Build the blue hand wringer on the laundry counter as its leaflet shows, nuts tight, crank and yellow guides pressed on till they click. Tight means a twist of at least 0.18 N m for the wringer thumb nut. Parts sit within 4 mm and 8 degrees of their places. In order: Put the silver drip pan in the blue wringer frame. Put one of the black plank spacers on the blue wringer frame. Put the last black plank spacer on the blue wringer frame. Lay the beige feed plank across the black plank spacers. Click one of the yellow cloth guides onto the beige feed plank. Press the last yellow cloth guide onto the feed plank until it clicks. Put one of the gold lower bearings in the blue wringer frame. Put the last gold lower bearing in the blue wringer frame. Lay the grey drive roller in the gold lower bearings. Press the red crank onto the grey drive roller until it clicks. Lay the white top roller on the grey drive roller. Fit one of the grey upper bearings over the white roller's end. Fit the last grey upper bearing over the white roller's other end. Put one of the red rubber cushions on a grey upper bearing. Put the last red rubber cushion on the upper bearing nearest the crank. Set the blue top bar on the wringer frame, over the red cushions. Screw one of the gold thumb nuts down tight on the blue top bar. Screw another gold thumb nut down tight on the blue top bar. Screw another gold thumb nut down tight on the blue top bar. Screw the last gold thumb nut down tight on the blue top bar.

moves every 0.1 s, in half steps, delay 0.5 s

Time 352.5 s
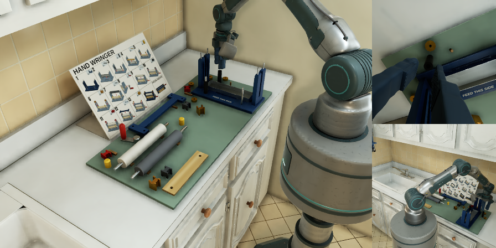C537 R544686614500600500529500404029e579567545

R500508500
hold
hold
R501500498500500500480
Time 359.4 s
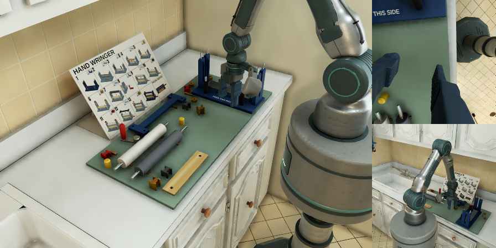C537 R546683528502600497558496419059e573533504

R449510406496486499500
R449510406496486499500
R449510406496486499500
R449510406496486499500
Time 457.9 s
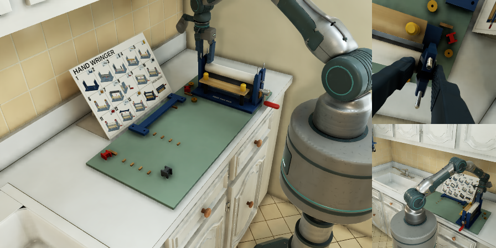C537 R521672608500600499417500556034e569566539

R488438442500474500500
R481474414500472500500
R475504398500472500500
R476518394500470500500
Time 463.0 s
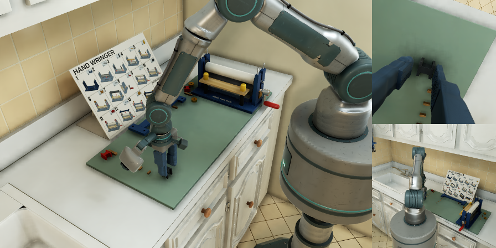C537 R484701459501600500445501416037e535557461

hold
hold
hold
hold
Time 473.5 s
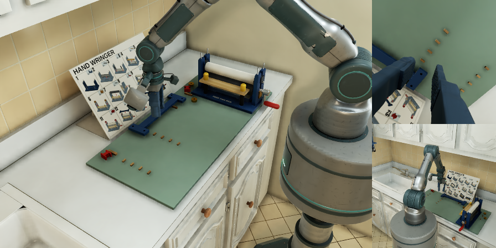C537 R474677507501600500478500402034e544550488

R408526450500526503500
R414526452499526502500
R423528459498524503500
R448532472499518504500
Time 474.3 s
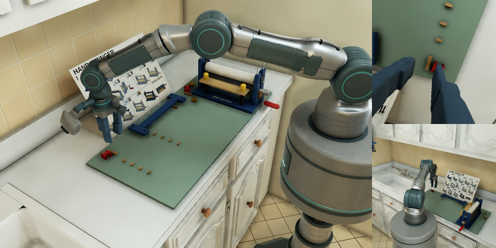C537 R432688484502600500439501420034e521594475

hold
hold
hold
hold
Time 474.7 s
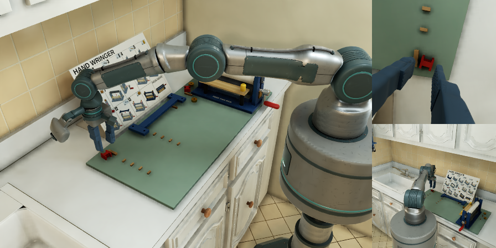C537 R428693482501600500435501424034e519604474

R503500502
hold
R504500501
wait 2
R503518500
R503534500
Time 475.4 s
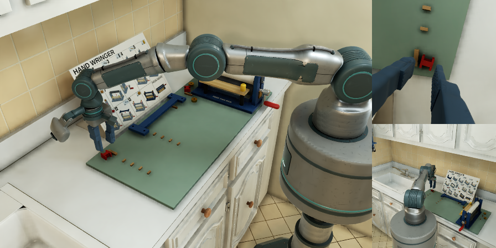C537 R428693483501600500435500424034e519603474

R503546500
R502540501
R504534501
R505522504
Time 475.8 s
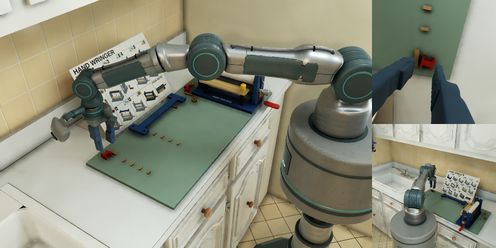C537 R428693483501600500435500424034e519603474

hold
hold
R503500500
R503500500500502500481
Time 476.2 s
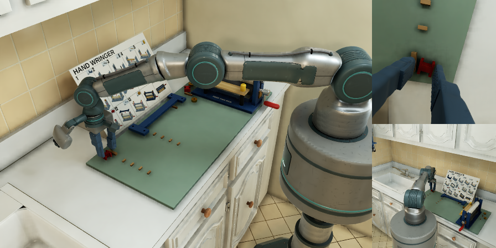C537 R428702483501600500435501424034e519611474

hold
hold
hold
hold
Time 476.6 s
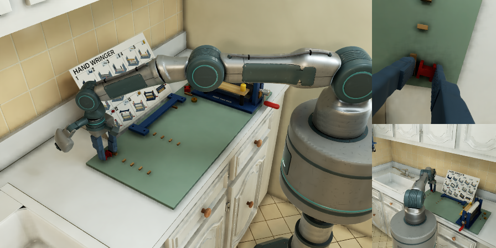C537 R429704483501600500435500424034e519612475

hold
hold
hold
R506476502
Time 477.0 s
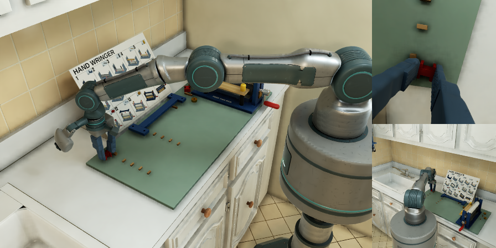C537 R429704483501600500435501424026e519612475

R510454510499502502500
R527448534499510502500
R546460559500518500500
R559464575500524500500
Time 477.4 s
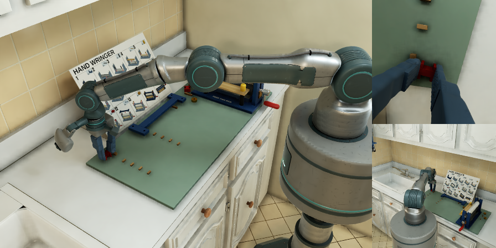C537 R429704483501600500435501424025e519612475

R564464581501526498500
R566464585501528498500
R566464585501528498500
R566466585500528500500
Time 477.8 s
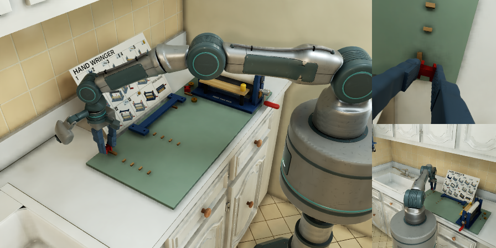C537 R432696488500600500431500428025e521595478

R565466584501526498500
R565466584500526497500
R566466583500528497500
R566466583500528500500
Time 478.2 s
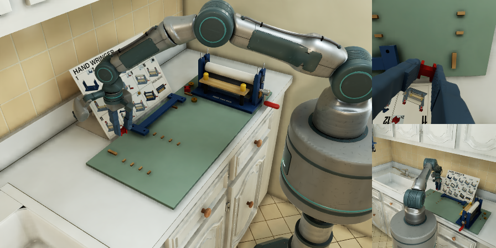C537 R445688506500600500418500443025e528577488

R565464584501526498500
R565466584501526498500
R563466583501526498500
R564466581501528498500
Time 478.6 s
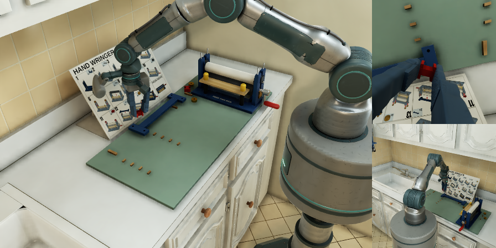C537 R459681524500600499408500461025e536566497

R566466583501528498500
R565466584500528500500
R565466584500526500500
R566466583501526498500
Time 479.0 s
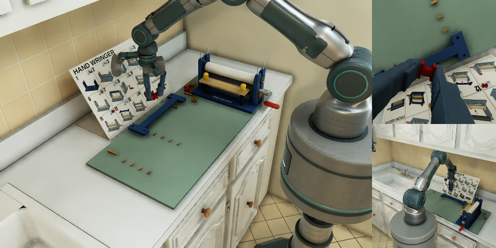C537 R473674542500600499402500480025e545559506

R563466583501526498500
R563466583501528498500
R564468581501528498500
R564466581502526501500
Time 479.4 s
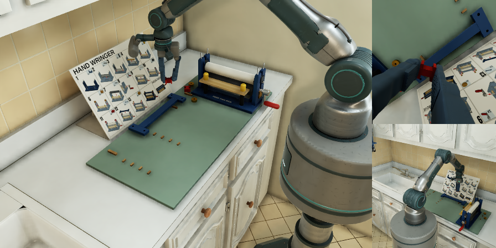C537 R486666561500600499400500501025e554554514

R564466581502526501500
R566472583501528498500
R564484581501528498500
R556514573501526498500
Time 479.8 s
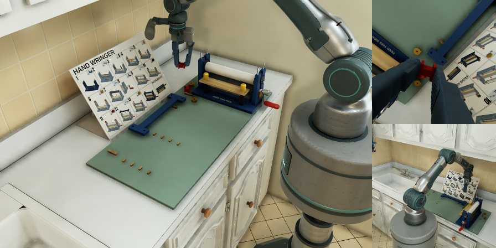C537 R500659579500600499402501521025e562553522

R546542559500524500500
R528552533500518500500
R512540511503512500500
R503520500
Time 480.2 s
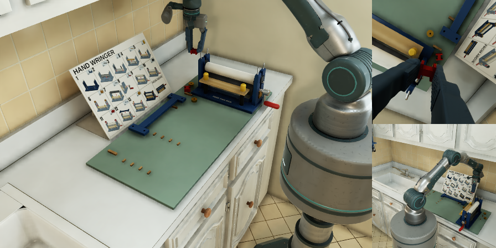C537 R513652597500600499409500541025e569554530

R501508496
hold
hold
hold
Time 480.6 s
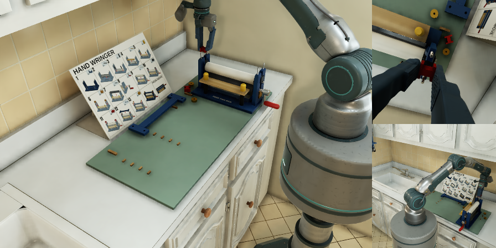C537 R521660608500600498416501555025e571561536

hold
R501500496
R502498494
hold
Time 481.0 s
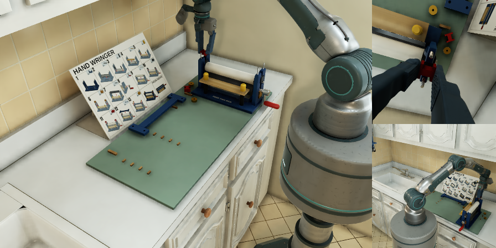C537 R521662608500600500417501556025e570561536

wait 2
R501508498
R501516498
R501518498
R501516498
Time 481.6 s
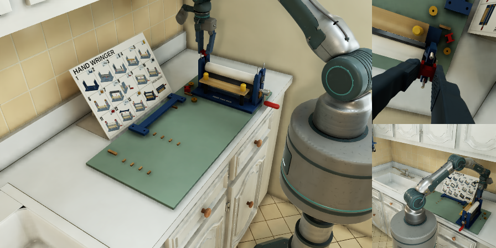C537 R521662608500600500417501556025e570561536

R501516498
R501516498
R501514498
R500514497
R500510497
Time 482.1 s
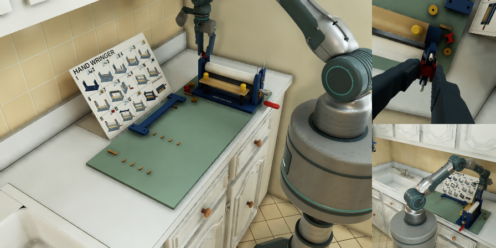C537 R521665608501600499417501556025e570562537

hold
R501502498
hold
hold
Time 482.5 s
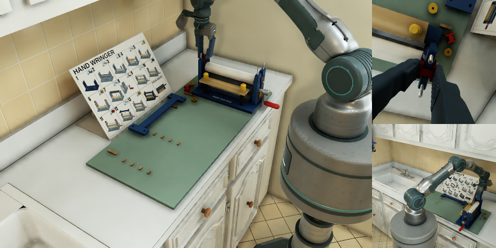C537 R521668608501600500417501556025e569564538

hold
R501500498
hold
hold
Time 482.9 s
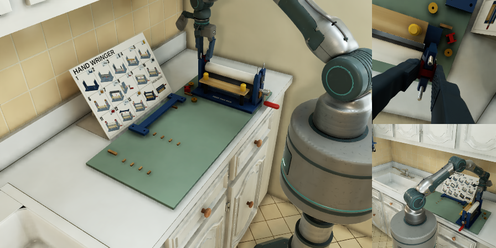C537 R521669608501600500417501556025e569564538

hold
hold
R501500498500500500510
R501500498500500500509
hold
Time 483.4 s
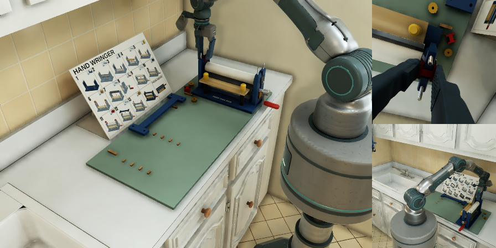C537 R521669608501600499417501556025e569564538

hold
R502486497502502501500
R498460499502506501500
R496430499500520500500
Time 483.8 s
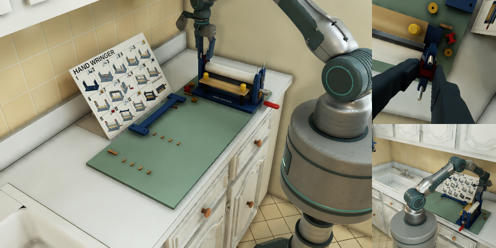C537 R521669608501600499417501556035e569564538

R492410497500544500500
R477428491500562500500
R453482483500568500500
R436542478498570499500
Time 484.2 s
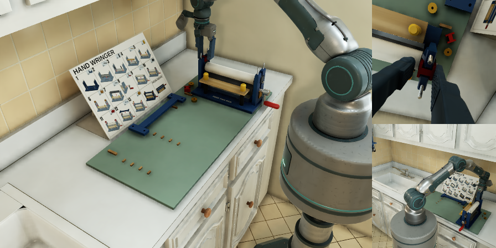C537 R521667608500600500418500557034e570563537

R441580479500570500500
R453598483502564501500
R465604487500552503500
R474606488499534502500
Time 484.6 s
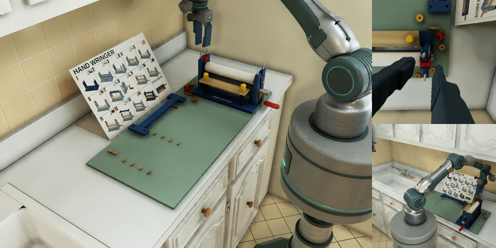C537 R515652607500600500447500585034e569560534

R484604491
R492590494502502501500
R498564496
R501538498
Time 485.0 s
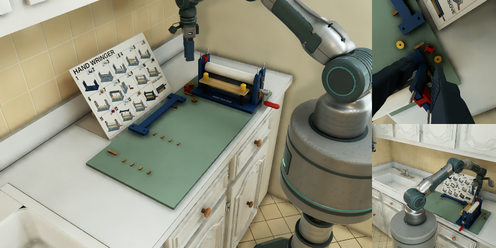C537 R504672604500600499492501600034e560572536

R501516498
hold
hold
hold
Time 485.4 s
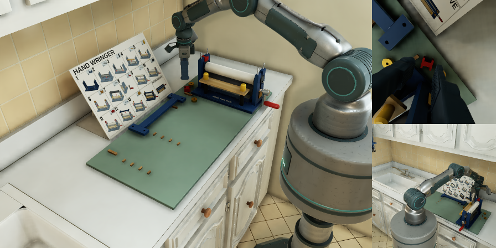C537 R501691603500600499498501600034e557584539

R502516497
R504534498
R503544500
R501542498
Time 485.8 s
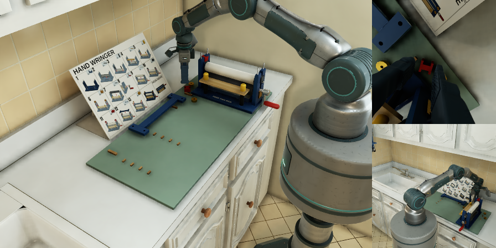C537 R501693603500600499498501600034e556585539

R502534494
R502522494
R501510496
hold
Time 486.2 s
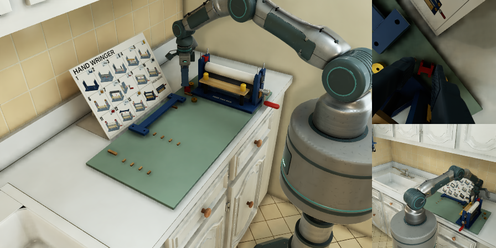C537 R502697603500600499498501600034e556587539

hold
R501498498500500500481
hold
hold
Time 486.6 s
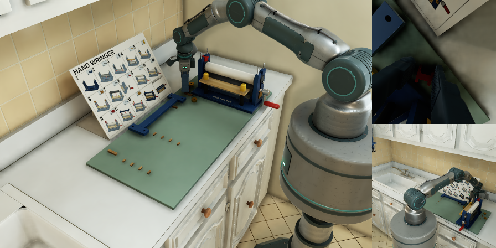C537 R502704602500600499498501600034e555592540

hold
hold
hold
hold
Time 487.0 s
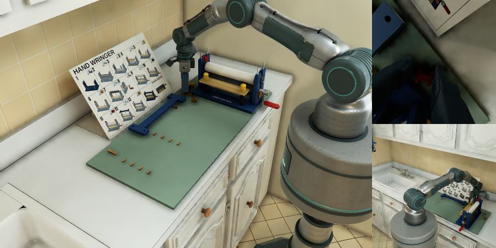C537 R502704602500600499498501600027e555592540

hold
R501496498
R501474498
R502446497
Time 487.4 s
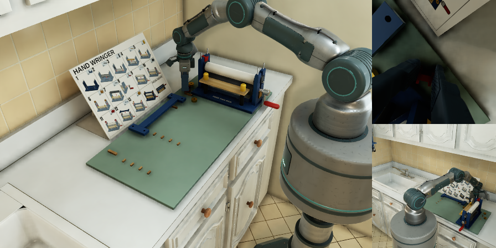C537 R502704602500600499498501600025e555592540

R502416497500490500500
R502402497500482500500
R501394498500478500500
R502394497500476500500
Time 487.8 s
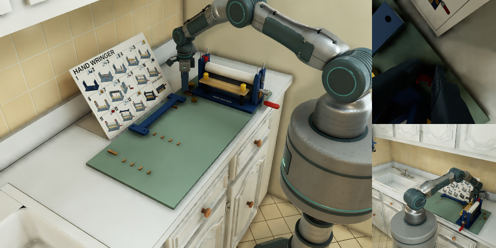C537 R502703602500600499498501600025e555592540

R504394498498476499500
R508396496498478499500
R523402489500478500500
R541410478500478500500
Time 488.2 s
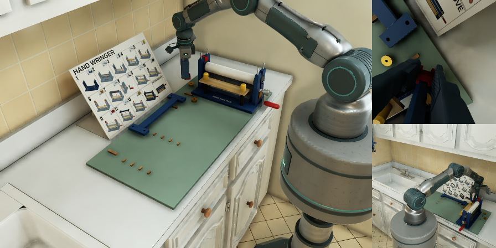C537 R502682602499600500487500599025e558578537

R566434467500478500500
R584458460500478497500
R593482454498478499500
R594496452498478499500
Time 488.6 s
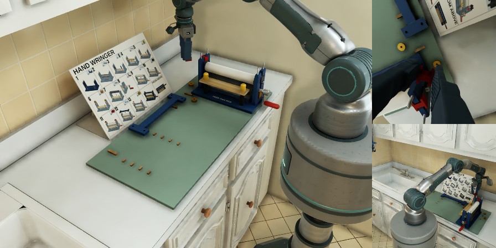C537 R504660602500600500470500595025e562565533

R599506453500476500500
R599506453501476498500
R597506452498478499500
R596504453498478499500
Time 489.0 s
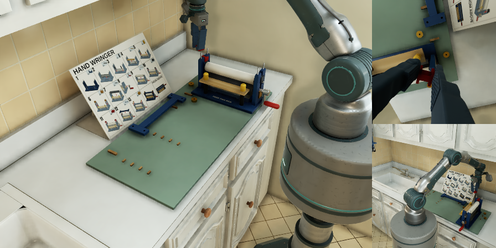C537 R517650595500600500456500590025e570551527

R596506453498478499500
R597506452500478497500
R596506453500478497500
R593508454498478499500
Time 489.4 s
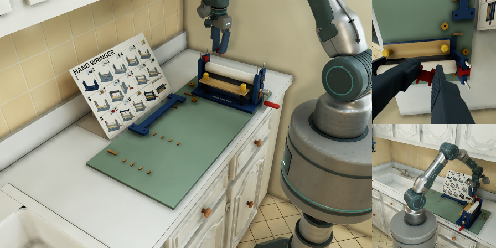C537 R540651584499600500440499580025e585535518

R584524460498480499500
R568540468500482497500
R541544481500486497500
R518536489500490500500
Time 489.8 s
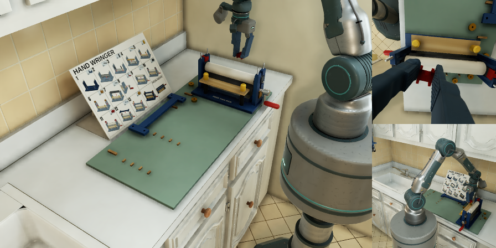C537 R561652575499600500427499568025e595527511

R505520496
hold
hold
hold
